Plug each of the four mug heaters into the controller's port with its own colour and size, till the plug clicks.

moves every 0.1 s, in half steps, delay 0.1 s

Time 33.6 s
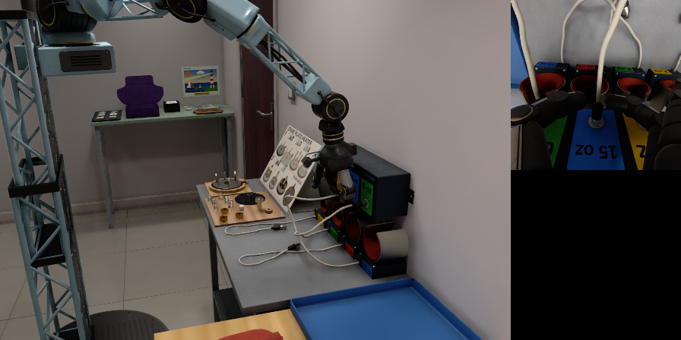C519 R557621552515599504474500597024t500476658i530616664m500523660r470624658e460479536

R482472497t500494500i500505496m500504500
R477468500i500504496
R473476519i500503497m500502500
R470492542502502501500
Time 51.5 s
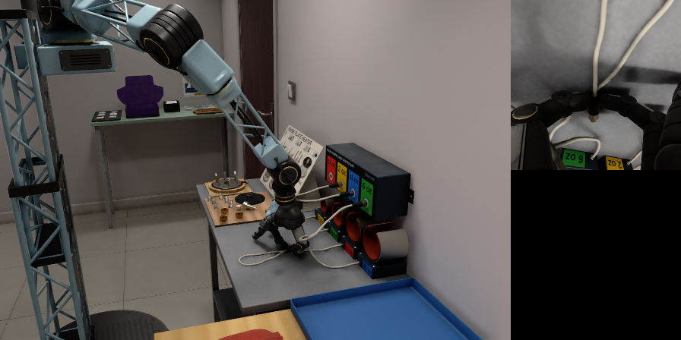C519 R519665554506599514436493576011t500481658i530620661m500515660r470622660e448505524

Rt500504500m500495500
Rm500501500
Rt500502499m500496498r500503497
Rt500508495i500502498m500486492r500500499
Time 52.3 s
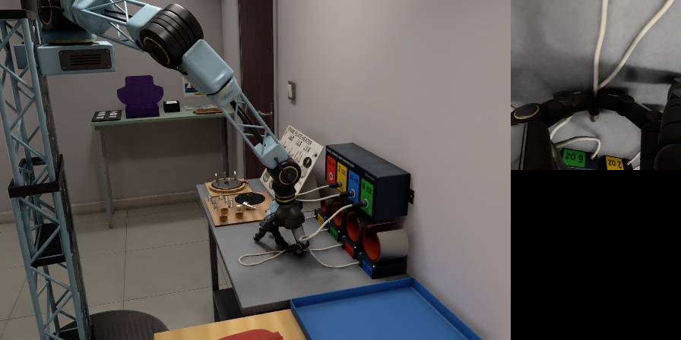C519 R519665554506599514436493576007t500483658i530613667m500513660r470616664e448505524

R500498500i500498502m500472482r500494504
R500488500r500495503
R500480500i500499500m500473482r500494504
R500476500t500514492i500497502m500477486r500493504
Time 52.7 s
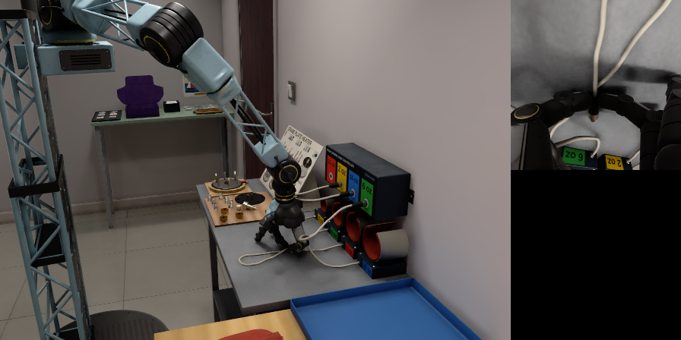C519 R519663554506599514436493576007t500482659i530609670m500513661r470608670e448504524

R499480502t500511494i500493504m500482490r500492505
R500488500t500510494m500485491r500495503
Ri500497502
Ri500498501r500500499
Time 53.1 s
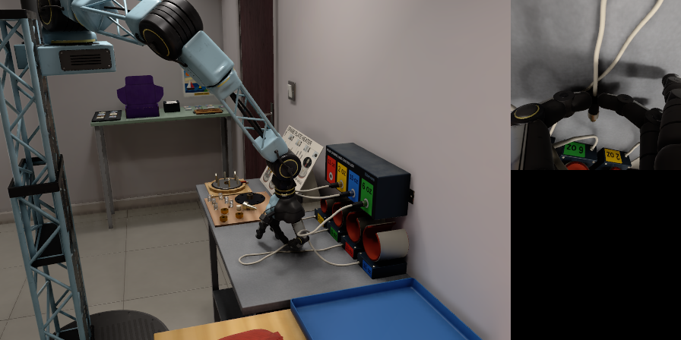C519 R519660554506599514436493576007t500482659i530602673m500512662r470601674e448500523

hold
R494498498i500501499r500500499
R483498492i500499500r500496502
R465494483r500494503
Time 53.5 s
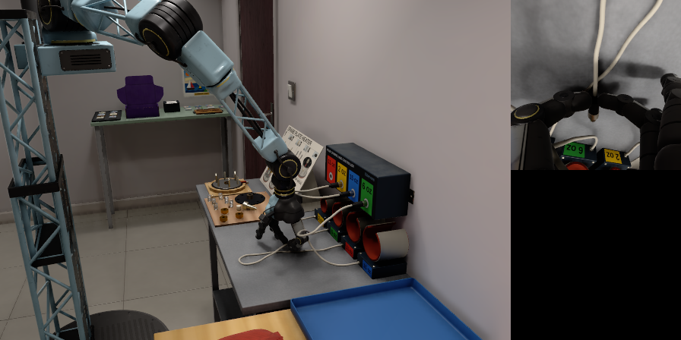C519 R519660554506599514436493576007t500482659i530602674m500513662r470600674e448500523

R435488476e474470465
R415476473500502500500i500497501m500484490
R407460487500504500500t500512493i500497501m500481488r500499500
R417442510499510502500t500514492i500497501m500478486
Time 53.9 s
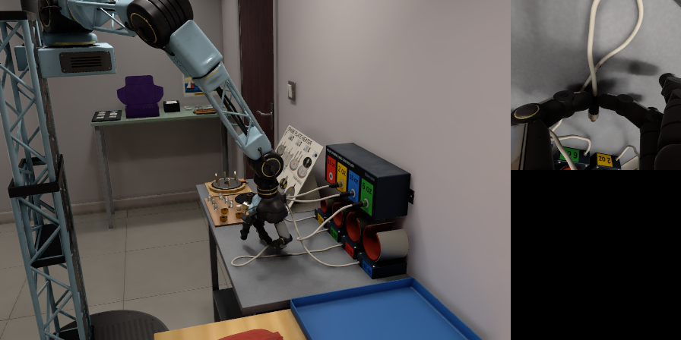C519 R504656549507599514437494577007t500482659i530598675m500512662r470595676e444492517

R440432539498514503500t500516491i500497501m500476484
R463424558496516502500t500518489m500473481
R486422570496518502500t500519488m500471479
R504422576496518502500e548408595
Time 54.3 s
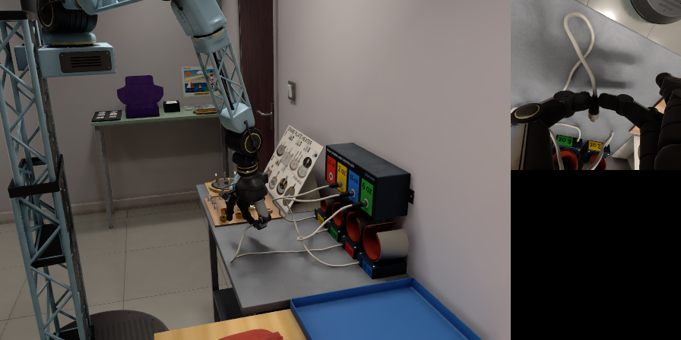C519 R493641558508599511445495584006t500483659i530595676m500513662r470594676e451467527

R520424579498518503500e532422583
R531426574497520500500e525430579
R550432573497522500500e516444565
R566440566496524502500e508464542
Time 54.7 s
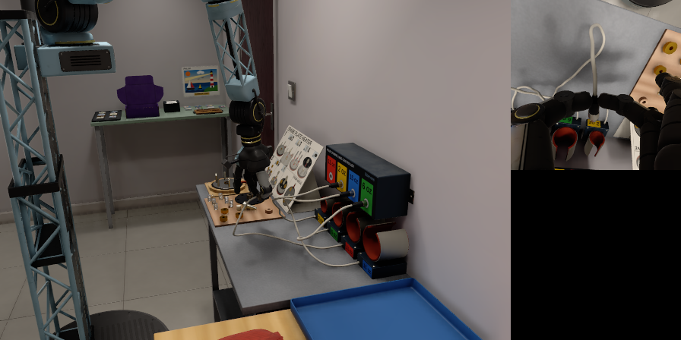C519 R497627572509599508456497590006t500483659i530595676m500513662r470595676e461448549

R582456550496522502500e505492516
R598474537497518500500e507520500
R607494532498510499500e512546491
R609504528498504499500
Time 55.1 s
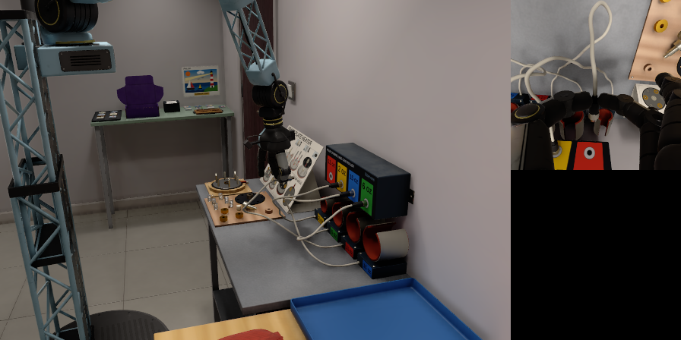C519 R518617584510599503472499596006t500483659i530595676m500513662r470595676e463445555

R604512529
R591512529t500517489i500499500m500473481r500499500
R566510523t500518488m500472480
R541506516m500471479
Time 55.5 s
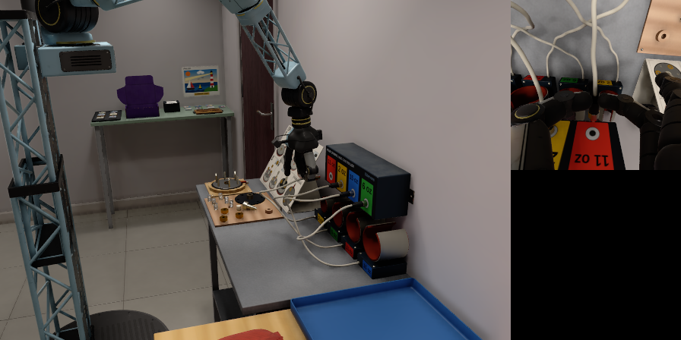C519 R538619590509600503473500596006t500483659i530594676m500513662r470594676e467458555

R518502506t500517489m500473481
R503500502501500498500t500514492i500499501m500478486r500499501
Rt500510494i500497502m500483490r500497502
Ri500498501m500484490r500498501
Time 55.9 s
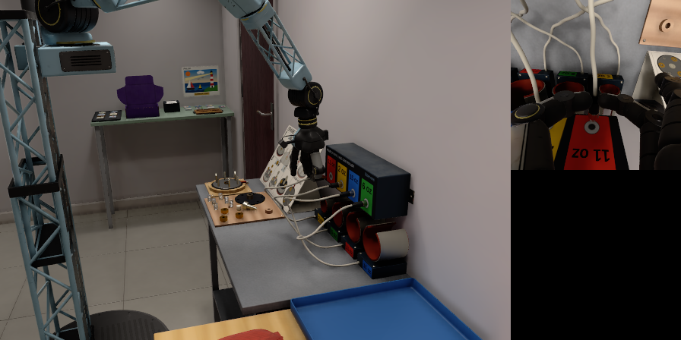C519 R542620591510599503473500596006t500483659i530593677m500513662r470593677e469462557

R502500501i500501500r500501500
R504498501
R507494500499502502500
R507494500498504503500
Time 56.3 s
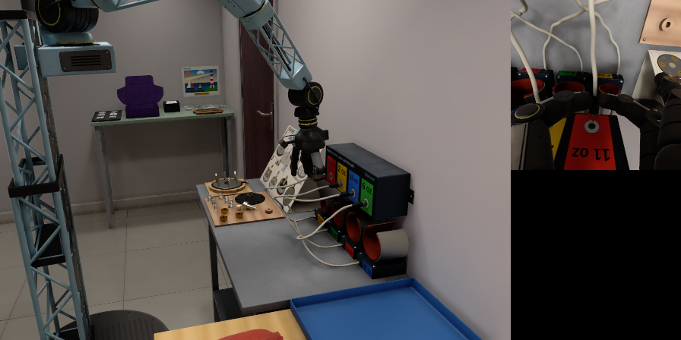C519 R543619591510599503473500596006t500483659i530594677m500513662r470594677e468462557

R509494502
R510496503
R512498501
R509500502
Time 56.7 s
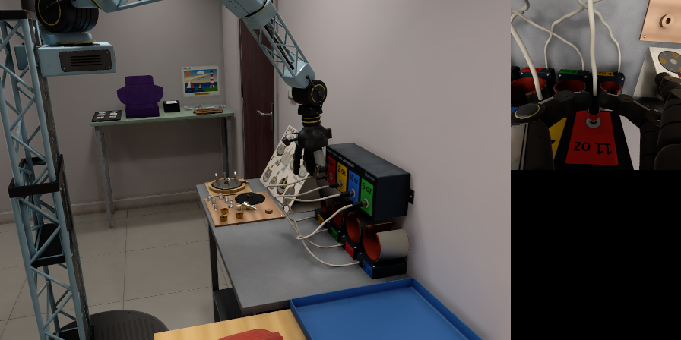C519 R545618591509600502475500597006t500483659i530594677m500513662r470594677e469463558

R509500502
R509500504
R510500503
R510498503
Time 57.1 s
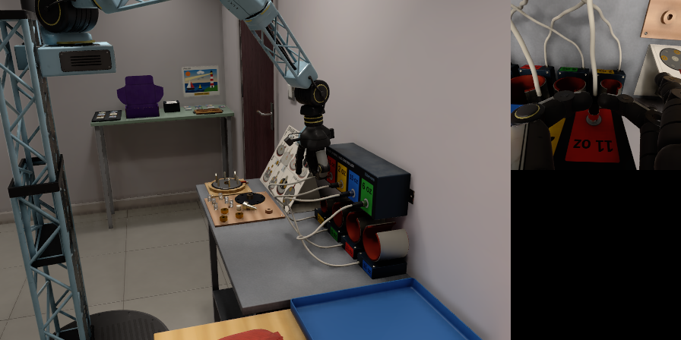C519 R546619592509600502475500597006t500483659i530594677m500513662r470594677e470464558

R514498505500500500500t500511493i500501499m500482488r500501499
R515498507t500513492m500479486
R520498507t500514491m500477484
R522498507t500516490m500474483
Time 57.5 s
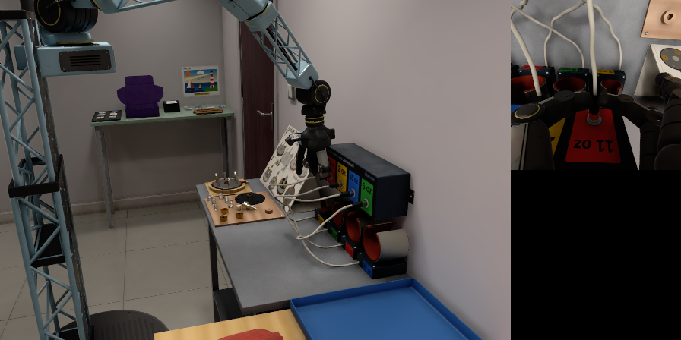C519 R547619592508600502475500597006t500483659i530594676m500513662r470594676e470465559

R527498508t500518488m500472480
R530496508m500471479
R503502500500500500500
R502502501
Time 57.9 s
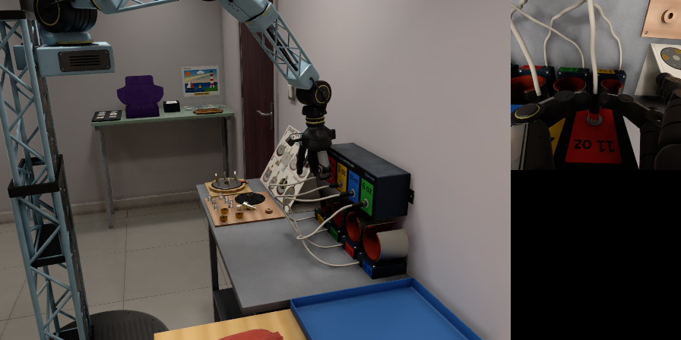C519 R547619592508600502475500597007t500483659i530595676m500513662r470595676e470466559

hold
hold
hold
R501500498
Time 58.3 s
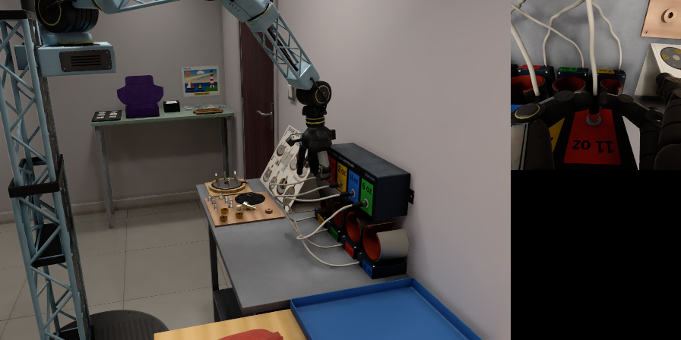C519 R547619592508600502475500597006t500483659i530595676m500513662r470595676e470465559

hold
hold
hold
hold
R502498501
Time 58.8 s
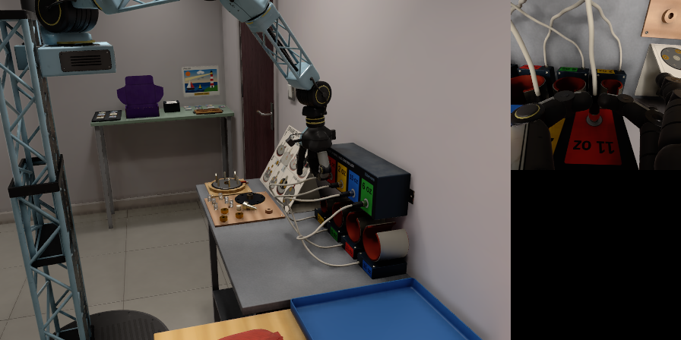C519 R547619592508600502475500597006t500483659i530595676m500513662r470595676e470466559

hold
hold
R502500501
hold
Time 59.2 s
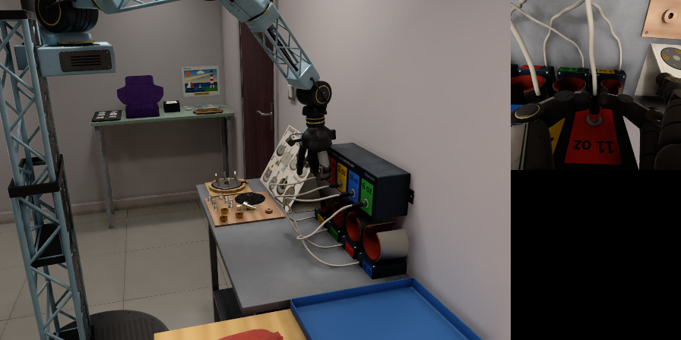C519 R547619592508600502475500597006t500483659i530595676m500513662r470595676e470465559

hold
hold
hold
hold
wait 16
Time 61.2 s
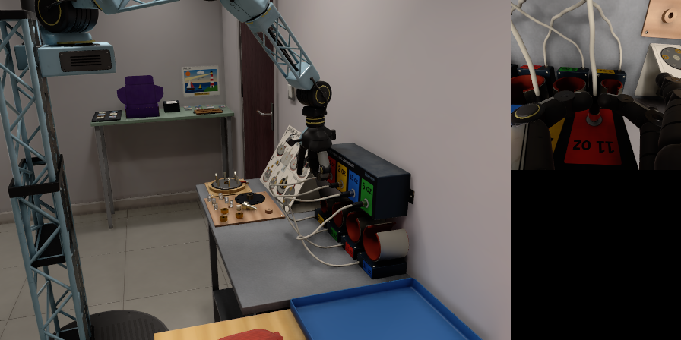C519 R547619592508600502475500597006t500483659i530595676m500513662r470595676e470466559

hold
hold
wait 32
R502498501
R504496501
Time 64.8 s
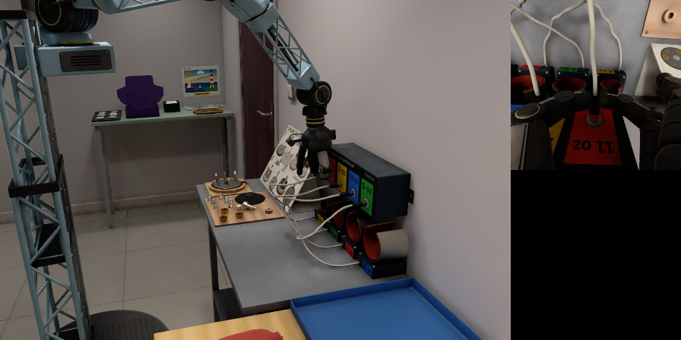C519 R547619592508600502475500597006t500483659i530595676m500513662r470595676e470466559

R508496503
R512498504
R515498504
R516498505
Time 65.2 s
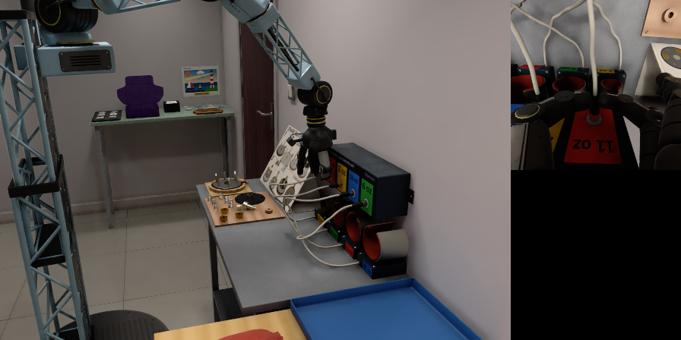C519 R548619592507600502475500597006t500483659i530595676m500513662r470595676e470466559

R521496506
R524496505
R521498506
R525494507
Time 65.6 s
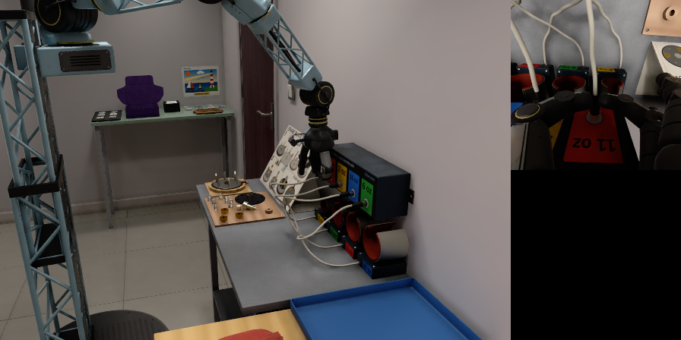C519 R549620592507600502475500597006t500484659i530595676m500513662r470595676e471467560

R530494508
R532494507
R537494508
R538494509
